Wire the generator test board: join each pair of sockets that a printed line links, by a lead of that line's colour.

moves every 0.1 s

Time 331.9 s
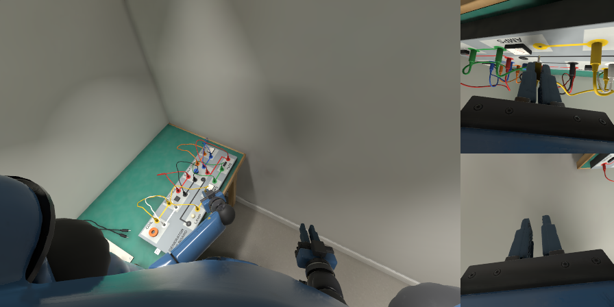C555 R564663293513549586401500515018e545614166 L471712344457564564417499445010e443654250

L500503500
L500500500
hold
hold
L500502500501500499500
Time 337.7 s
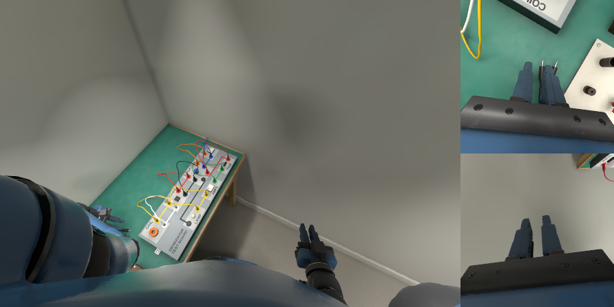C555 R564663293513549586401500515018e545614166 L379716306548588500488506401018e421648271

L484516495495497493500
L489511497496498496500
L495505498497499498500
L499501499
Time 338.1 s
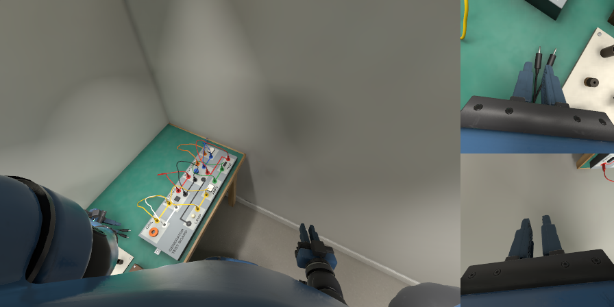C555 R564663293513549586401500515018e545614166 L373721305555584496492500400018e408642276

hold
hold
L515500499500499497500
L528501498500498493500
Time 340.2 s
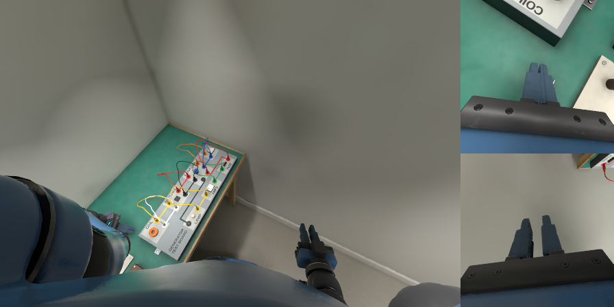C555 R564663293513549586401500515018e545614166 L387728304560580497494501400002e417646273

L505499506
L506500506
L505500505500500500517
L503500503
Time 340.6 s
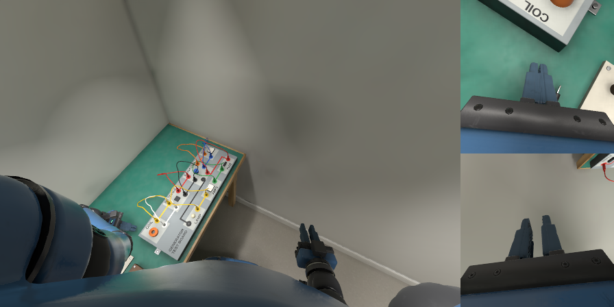C555 R564663293513549586401500515018e545614166 L389728306560580497494500400002e418647274

hold
hold
L500498500
L497492500
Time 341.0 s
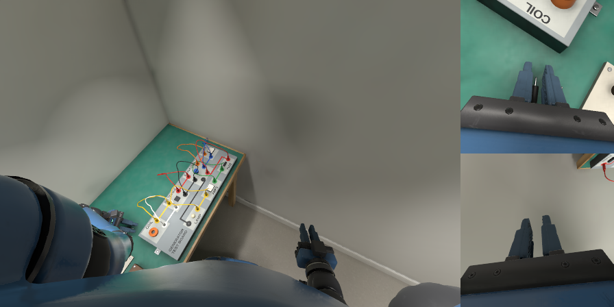C555 R564663293513549586401500515018e545614166 L390728306560580497494500400019e419647274

L492487500
L483488501500500502500
L476491502500500504500
L472494502500500504500
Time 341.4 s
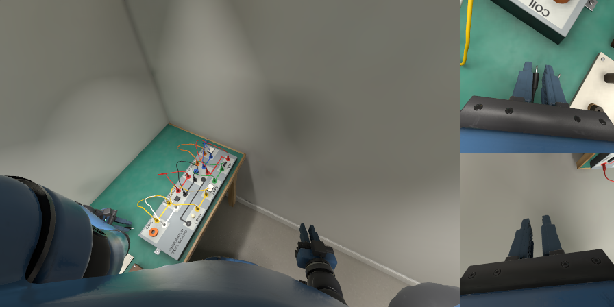C555 R564663293513549586401500515018e545614166 L383723307557582497494500400019e415646274

L473495501500500504500
L484496501
hold
L500499500
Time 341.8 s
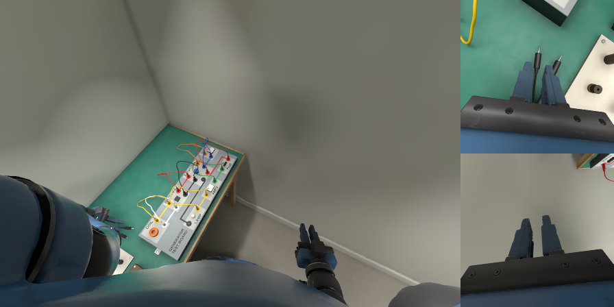C555 R564663293513549586401500515018e546614166 L376721307555584497494500400019e411643276

hold
L501501500
L505506499500499497500
L510511498500498494500
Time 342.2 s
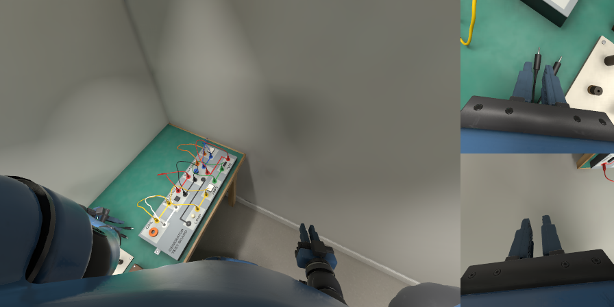C555 R564663293513549586401500515018e545614166 L376722307556583497494500400019e410643276

L510513499500498495500
L508512499
L506508500
L504505500
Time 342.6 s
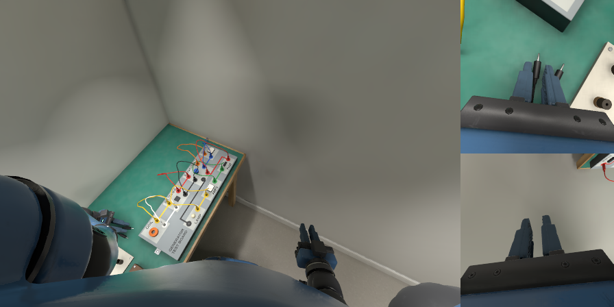C555 R564663293513549586401500515018e545614166 L380727306560580498496500400019e409642277

L502502500
hold
L500500500500500499481
hold
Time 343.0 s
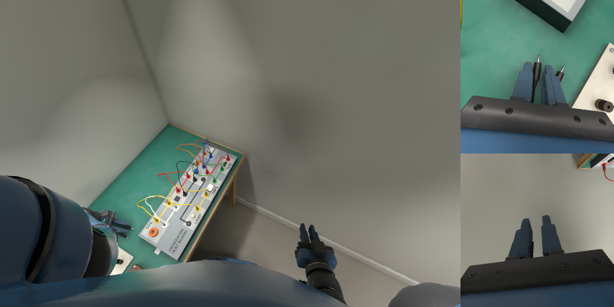C555 R564663293513549586401500515018e545614166 L380728307560580498496500400019e408641277

L500500500500500500500
hold
hold
hold
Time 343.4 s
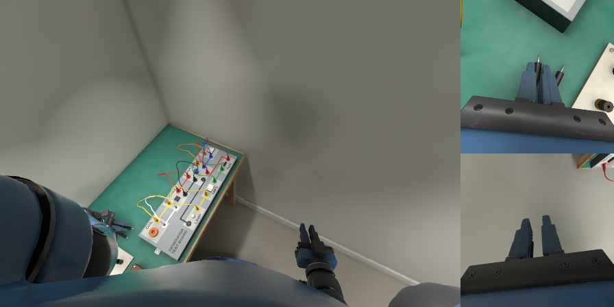C555 R564663293513549586401500515018e545614166 L380728306560580498496500400010e408641277

hold
hold
L498490501500500502500
L497480501500501504500
L502477503500502508500
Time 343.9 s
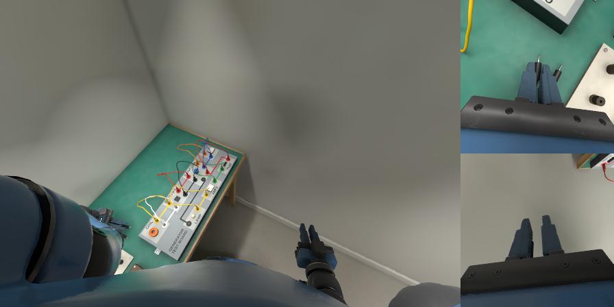C555 R564663293513549586401500515018e545614166 L380722307556583497495500400010e412644275

L508476505500504512500
L512474506500505515500
L514471508501505517500
L516470508501505517500
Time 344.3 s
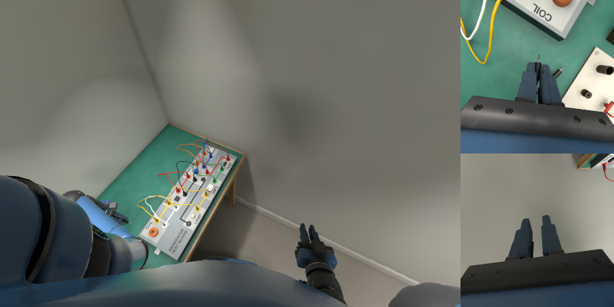C555 R564663293513549586401500515018e545614166 L385710310534594495488499401010e429651270

L518471507501505518500
L521472506501504518500
L524473504500504518500
L527475502500504518500
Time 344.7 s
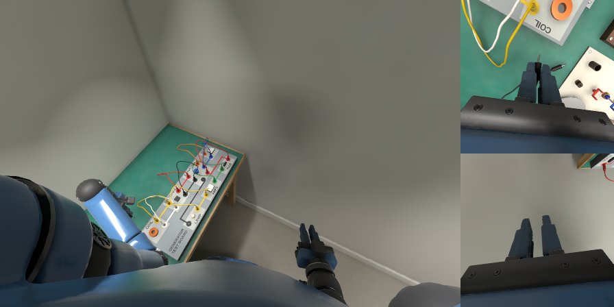C555 R564663293513549586401500515018e545614166 L394698312506600494482495402010e445654262

L530477501500504518500
L531480501500504519500
L532482502501504519500
L533486503502504518500
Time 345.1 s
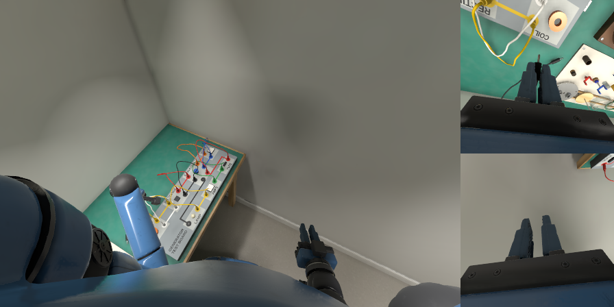C555 R564663293513549586401500515018e545614166 L408690313477597495478490403010e454654248

L534490504503504518500
L535494505504504517500
L536498504504504516500
L538503502505505516500
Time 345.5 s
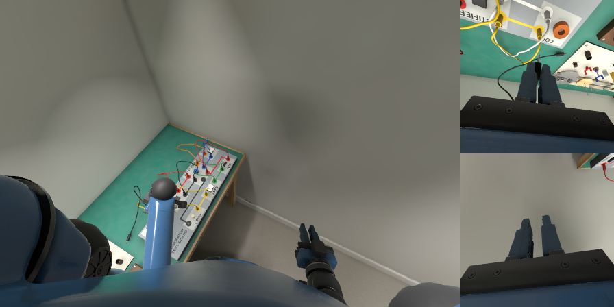C555 R564663293513549586401500515018e545614166 L424687315452588503475490404010e450652236

L539508501506505516500
L538514498507506516500
L539520496507507515500
L538526493508507514500
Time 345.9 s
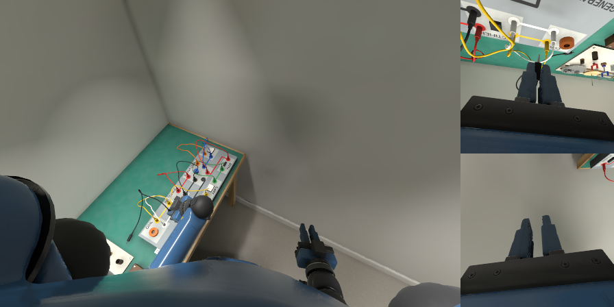C555 R564663293513549586401500515018e545614166 L442694314433572518468493406010e438651236

L535532491508508512500
L529533491507509509500
L522531492507508506500
L513527494505506503500
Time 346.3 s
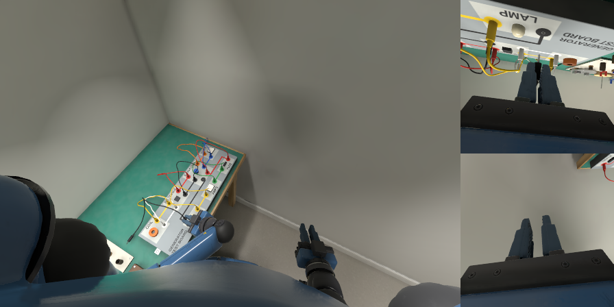C555 R564663293513549586401500515018e545614166 L453707310427559535457500410010e433652244

L505523497502503501500
L501515499
hold
hold
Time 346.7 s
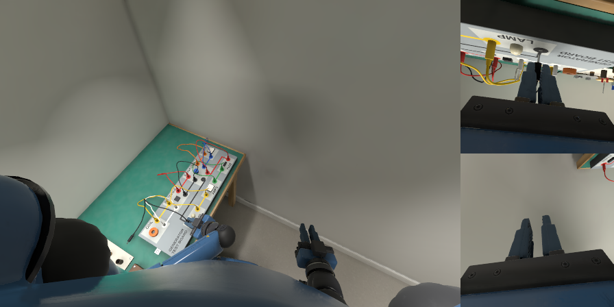C555 R564663293513549586401500515018e545614166 L454713310428559536455500410010e434652246

L500500499
L500502499
L500504498499500500500
L500504499
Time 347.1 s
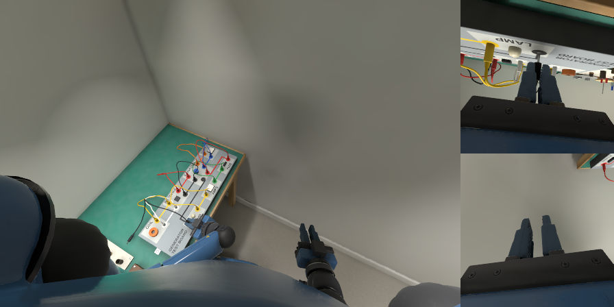C555 R564663293513549586401500515018e545614166 L454714309428559536455500410010e434652246

L500505500
L500505500
L500504500
hold
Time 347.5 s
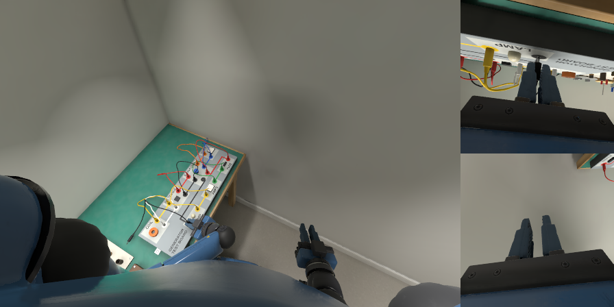C555 R564663293513549586401500515018e545614166 L454715310428559536455500410010e434652246

hold
L499506499499500499500
L499511499
L499511499499500498500
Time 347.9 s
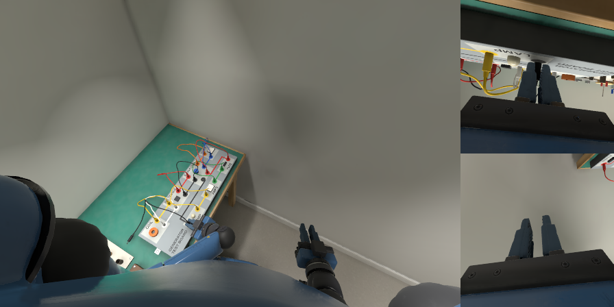C555 R564663293513549586401500515018e545614166 L454718310428559536455500411010e435652247

L499510500498500497500
L499508499498500498500
L499508499499500500500
L499504499
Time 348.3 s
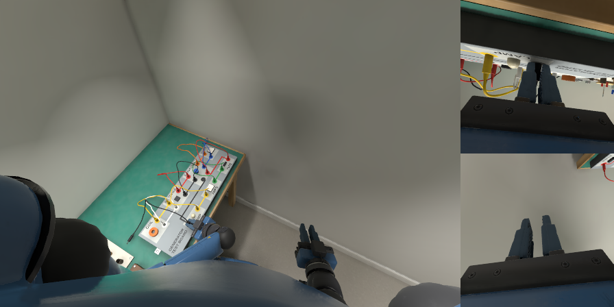C555 R564663294513549586401500515018e545614166 L454718310427558537455500411011e435653248

L499500499
L499499499
hold
hold
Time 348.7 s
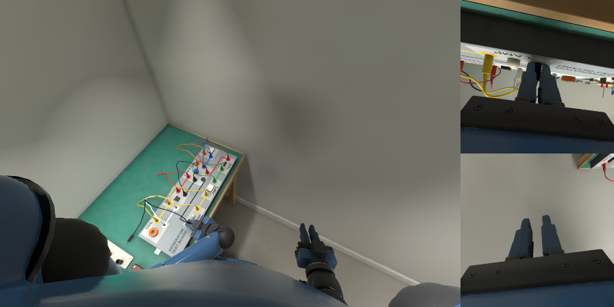C555 R564663293513549586401500515018e545614166 L454718310428560536455500411010e435652246

L500499499500500500510
L500499499500499500508
hold
hold
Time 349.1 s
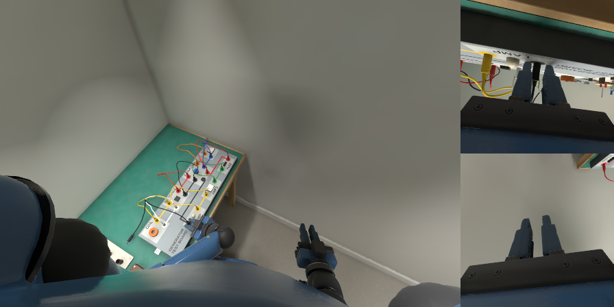C555 R564663293513549586401500515018e545614166 L454718309428560536456500410020e435652246

L504494498
L509484496
L509475494497501501500
L503469493491503501500
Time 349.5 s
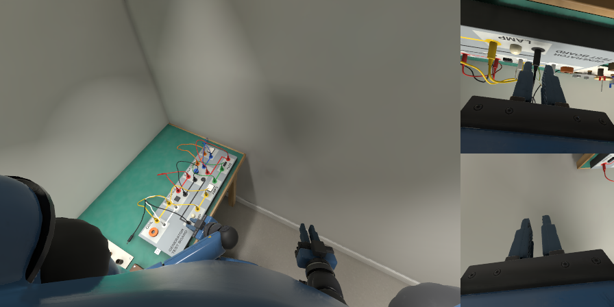C555 R564663293513549586401500515018e545614166 L456711308428560535455498411018e434652247

L495471493486504501500
L489478495483505500500
L486485497482506500500
L484489497483507501500
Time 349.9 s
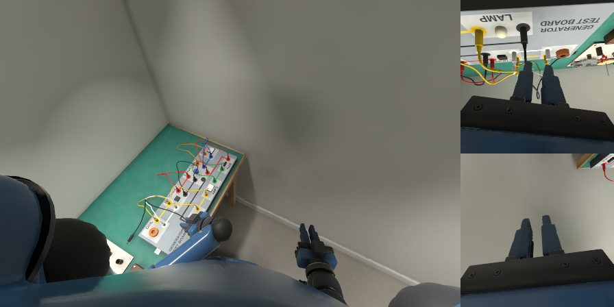C555 R564663293513549586401500515018e545614166 L452701306431568524447475419018e431651242

L484491497483507501500
L483492498483508500500
L483494498483508499500
L482496497484508499500
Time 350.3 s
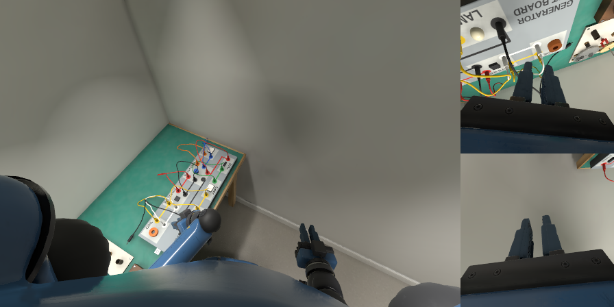C555 R564663293513549586401500515018e545614166 L444697304434574513438456435018e431650236

L482497498484509499500
L482497498484509498500
L482498498484510498500
L482500499485510497500
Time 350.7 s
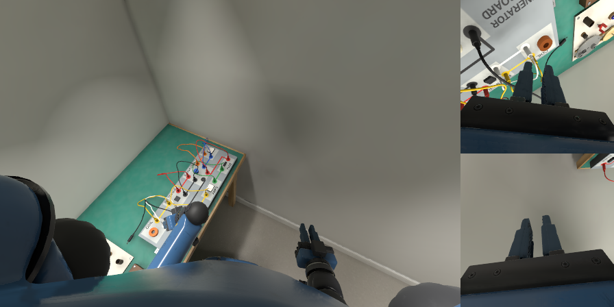C555 R564663293513549586401500515018e545614166 L436697304438578504428445457018e435649231

L481501499485510497500
L481501498485510496500
L481502499485510495500
L480503499486511495500
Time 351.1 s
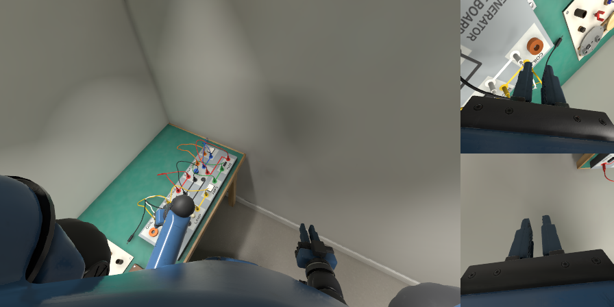C555 R564663293513549586401500515018e545614166 L427698303444583495419444481018e442649228

L480505499486511494500
L480506498486511493500
L479507499487511493500
L478507499487511493500
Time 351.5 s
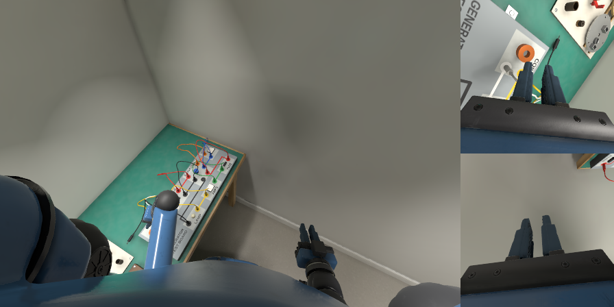C555 R564663293513549586401500515018e545614166 L418701302452586486413452506018e450650230

L478509499487510492500
L477510499487510491500
L476512497487510491500
L476513497488510491500
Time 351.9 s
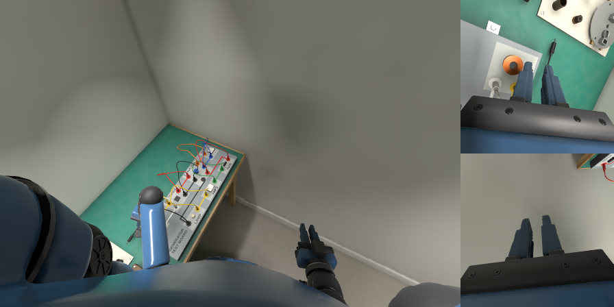C555 R564663293513549586401500515018e545614166 L407706301461589475409468528018e455652238

L475515496488510490500
L473518496488510490500
L474520496488509490500
L476520496489508491500
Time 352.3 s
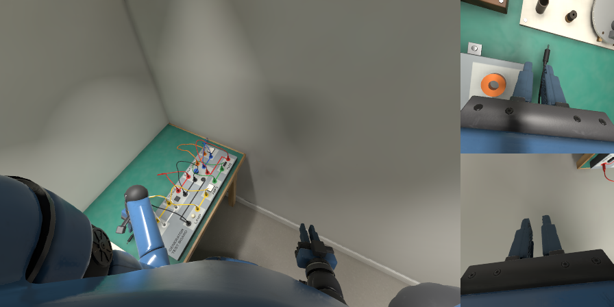C555 R564663293513549586401500515018e545614166 L396714299471589464411489544018e453654250

L479518497492507493500
L483514497494505494500
L489509498495503496500
L496504499
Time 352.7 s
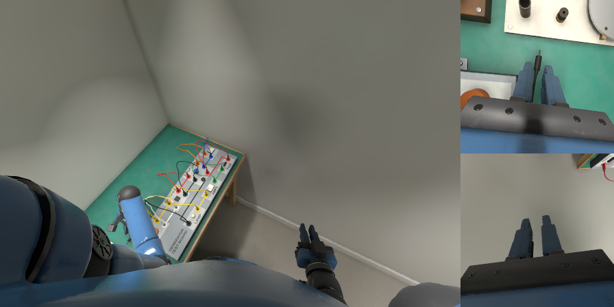C555 R564663293513549586401500515018e545614166 L390720298476587458414501551018e449654258

hold
hold
L500499500
L498503498501501500500
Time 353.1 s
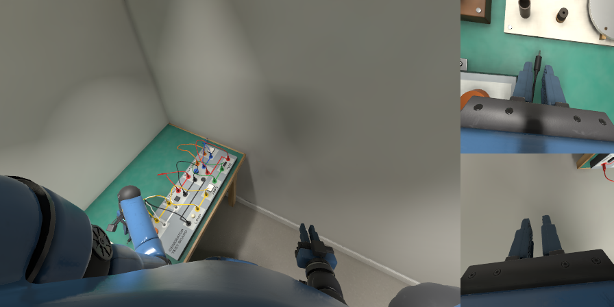C555 R564663293513549586401500515018e545614166 L389720298475587458414500551018e449654258

L496511495503502499500
L495515493503503498500
L496514494502502499500
L497510496
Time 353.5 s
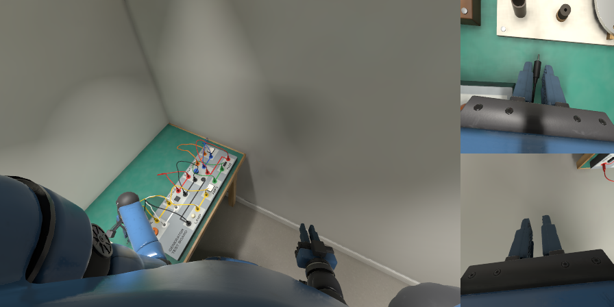C555 R564663293513549586401500515018e545614166 L388726295476589462416500554018e450654257

L498507497
hold
L500501500
L500500500500500500482
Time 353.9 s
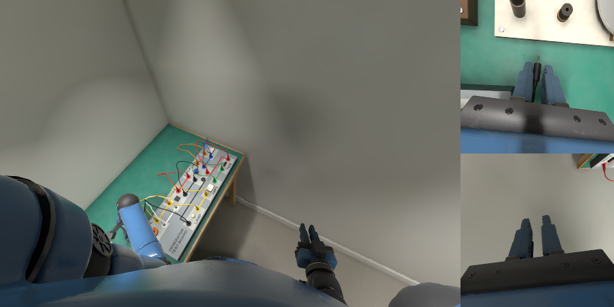C555 R564663293513549586401500515018e545614166 L387727295475589462416500554018e450654256

hold
hold
hold
hold
hold
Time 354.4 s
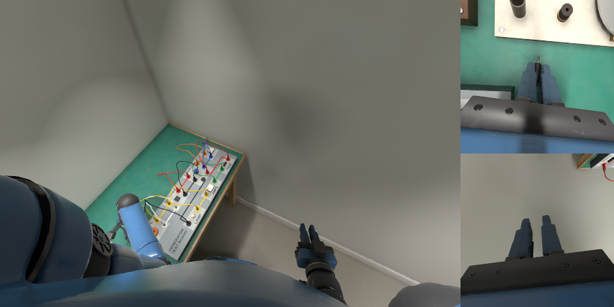C555 R564663293513549586401500515018e545614166 L387727295476589462416500553010e450654257

L500487499502500499500
L500473500504499499500
L504462504509496499500
L508456508513494499500
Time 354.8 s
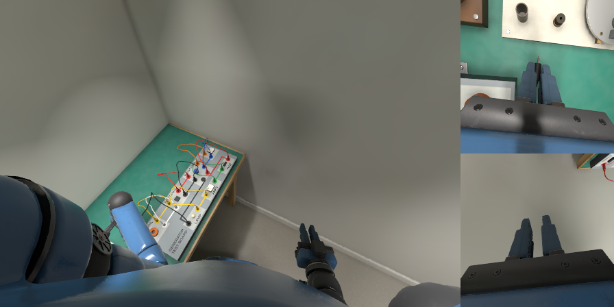C555 R564663293513549586401500515018e545614166 L388714296478593471414495550010e453654253

L509453512515492500500
L510454515515490500500
L513457519515489500500
L517460523515489501500
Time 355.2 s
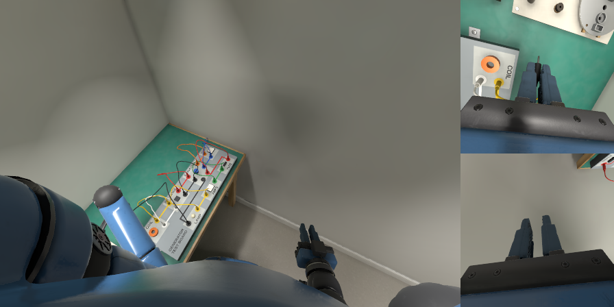C555 R564663293513549586401500515018e545614166 L394694303480597490407484534010e456654250

L523466528515489501500
L527472531516489501500
L530479532516490501500
L531484532517490501500
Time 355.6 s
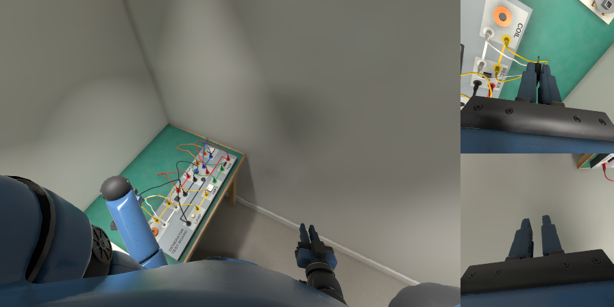C555 R564663293513549586401500515018e545614166 L406683317477597510404476515010e456653246

L530487531517491500500
L530490528517492499500
L529491526518492498500
L527491524518493496500
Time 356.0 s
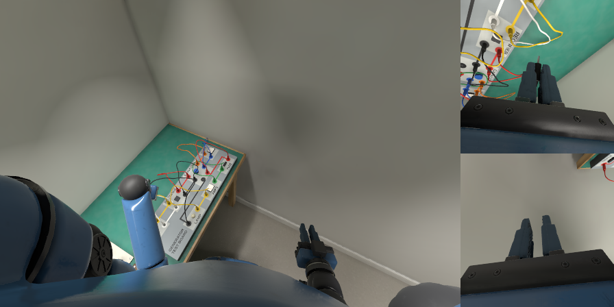C555 R564663293513549586401500515018e545614166 L418678329476592531403476496010e455652240

L527493524518495495500
L529495525518496494500
L531497528518496493500
L534501531518496493500
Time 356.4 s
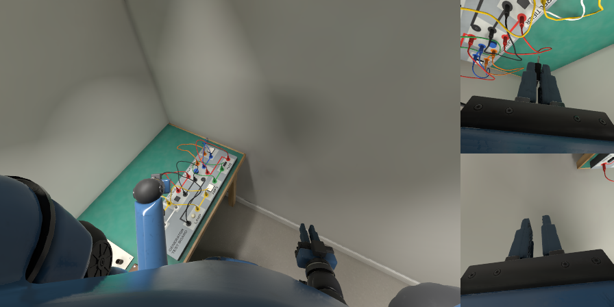C555 R564663293513549586401500515018e545614166 L431676340481583553402488484010e453651234

L538505533517496494500
L541509533515496495500
L543513533511497496500
L543517531507498498500
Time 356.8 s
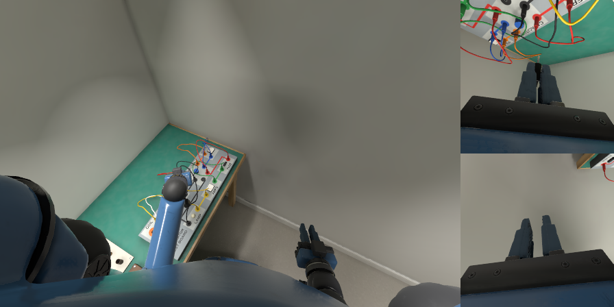C555 R564663293513549586401500515018e545614166 L449680355482572567403498477010e447652236

L540525527503498499500
L535533523501498499500
L526540518501498500500
L519544513501498500500
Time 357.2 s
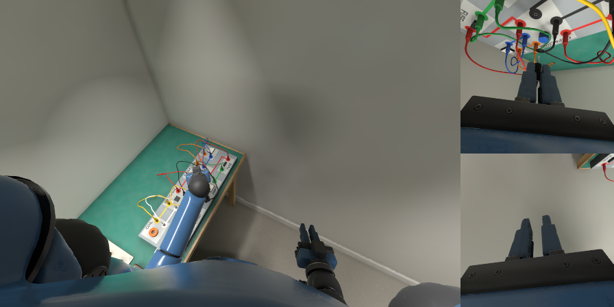C555 R564663293513549586401500515018e545614166 L463696364480570568404498473010e446654247

L511542508501498499500
L504537505
L501529502
L500520501500499500500
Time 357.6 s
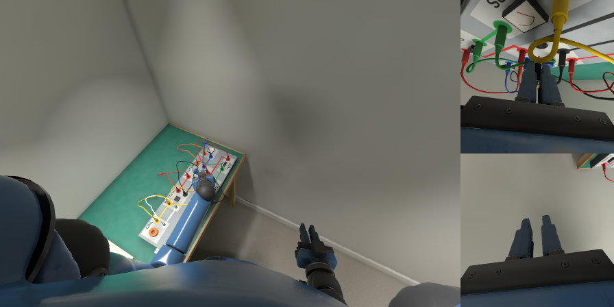C555 R564663293513549586401500515018e545614166 L465711366480570569404500472010e448654253

L500511500
hold
hold
hold
L499502500
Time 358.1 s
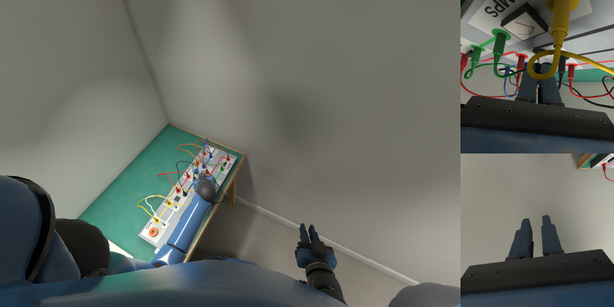C555 R564663293513549586401500515018e545614166 L465712366479570568404500471010e448654253

L499504500500501499500
L500505500
L500505499
L500504500
